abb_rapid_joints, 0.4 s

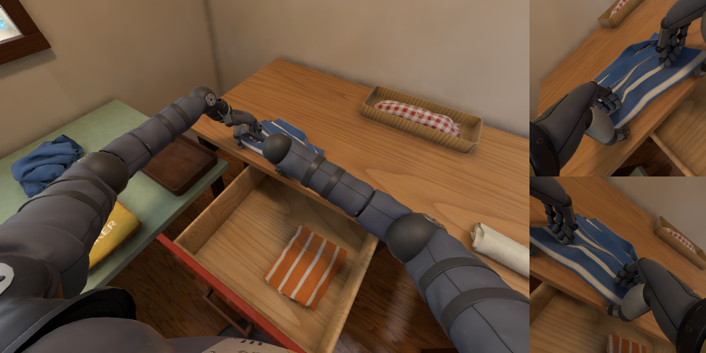R joints 56 -2 -71 74 12 -87 87, 599 83 859, 8 10 -99, 94 -33 5, 42, tips 15 19 124, 21 75 125, 4 75 125, -13 76 122, -27 78 109. L joints 56 35 -52 62 81 -56 -26, 673 222 859, -4 -12 -99, -78 62 -5, 42, tips 15 -18 124, 21 -76 125, 4 -75 125, -13 -76 122, -27 -78 109. Torso joints 703. Base. Head 15 52. Camera 123 20 1408, 60 16 -79, 26 -97 0
T_ROB_R: MoveAbsJ [55.8,-1.7,-71.3,73.7,12.4,-87.1,87.4], vmax, fine, tool0;
T_ROB_R: g_MoveTo 41.6;
T_ROB_R: Set_thumb [15.0,18.7,124.2];
T_ROB_R: Set_index [21.2,75.2,125.5];
T_ROB_R: Set_middle [3.9,75.5,125.2];
T_ROB_R: Set_ring [-12.5,76.4,121.9];
T_ROB_R: Set_little [-27.1,78.5,109.2];
T_ROB_L: MoveAbsJ [55.6,34.9,-52.3,62.1,80.6,-55.9,-25.6], vmax, fine, tool0;
T_ROB_L: g_MoveTo 42.2;
T_ROB_L: Set_thumb [14.9,-18.1,124.1];
T_ROB_L: Set_index [21.1,-75.5,125.3];
T_ROB_L: Set_middle [4.0,-75.2,125.0];
T_ROB_L: Set_ring [-12.7,-75.9,121.5];
T_ROB_L: Set_little [-27.0,-77.9,109.4];
Set_torso [703.1];
Set_base [0.0,0.0,0.0];
Set_head [14.9,52.0];

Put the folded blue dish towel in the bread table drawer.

T_ROB_R: MoveAbsJ [55.6,-1.8,-71.4,73.2,12.2,-86.6,87.5], vmax, fine, tool0;
T_ROB_R: g_MoveTo 41.7;
T_ROB_R: Set_thumb [15.0,18.4,124.2];
T_ROB_R: Set_index [21.1,75.7,125.2];
T_ROB_R: Set_middle [3.9,74.9,125.2];
T_ROB_R: Set_ring [-12.5,76.2,121.9];
T_ROB_R: Set_little [-27.2,78.3,109.3];
T_ROB_L: MoveAbsJ [55.5,34.6,-52.3,61.5,80.6,-55.7,-26.0], vmax, fine, tool0;
T_ROB_L: g_MoveTo 42.3;
T_ROB_L: Set_thumb [15.1,-17.8,124.2];
T_ROB_L: Set_index [21.2,-75.6,125.2];
T_ROB_L: Set_middle [3.9,-75.3,125.1];
T_ROB_L: Set_ring [-12.8,-76.6,121.5];
T_ROB_L: Set_little [-27.0,-77.7,109.4];
